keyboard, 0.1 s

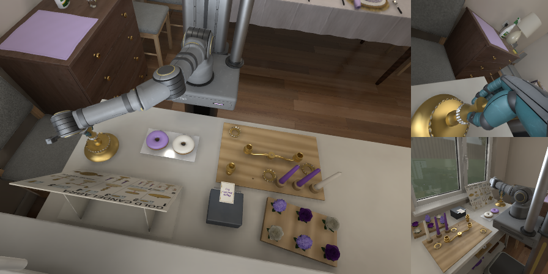R -409 685 426, 0 100 0, -35 0 94, 13, tips 12 25 104, 18 50 105, 3 51 105. Base. Camera 1597, 4 86 52, 100 -5 0

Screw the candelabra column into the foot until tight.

> f2 q6 z3 thumb 0 -2 0 index 0 2 0 middle 0 2 0
